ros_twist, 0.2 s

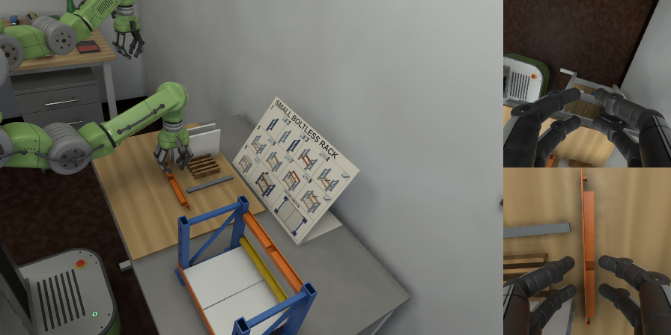R 492 -101 102, 0 0 -100, -100 4 0, 26, tips 18 -21 146, 18 21 147, -18 21 146, -18 -21 146. L 521 419 249, 0 -1 -100, 96 28 0, 14, tips 18 15 147, 18 -15 147, -18 -15 147, -18 15 146. Base. Camera 178 -913 872, 46 60 -65, 85 -51 13

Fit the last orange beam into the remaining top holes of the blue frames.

right_twist: {linear: {x: -0.008, y: 0.048, z: -0.108}, angular: {x: 0.00, y: 0.00, z: 0.00}}
right_gripper: {position: 0.026}
right_thumb: {thumb_x: 0.000, thumb_y: 0.000, thumb_z: 0.000}
right_index: {index_x: 0.000, index_y: 0.000, index_z: 0.000}
right_middle: {middle_x: 0.000, middle_y: 0.000, middle_z: 0.000}
right_ring: {ring_x: 0.000, ring_y: 0.000, ring_z: 0.000}
left_twist: {linear: {x: 0.000, y: 0.000, z: 0.000}, angular: {x: 0.00, y: 0.00, z: 0.00}}
left_gripper: {position: 0.014}
left_thumb: {thumb_x: 0.000, thumb_y: 0.000, thumb_z: 0.000}
left_index: {index_x: 0.000, index_y: 0.000, index_z: 0.000}
left_middle: {middle_x: 0.000, middle_y: 0.000, middle_z: 0.000}
left_ring: {ring_x: 0.000, ring_y: 0.000, ring_z: 0.000}
cmd_vel: {linear: {x: 0.000, y: 0.000}, angular: {z: 0.00}}
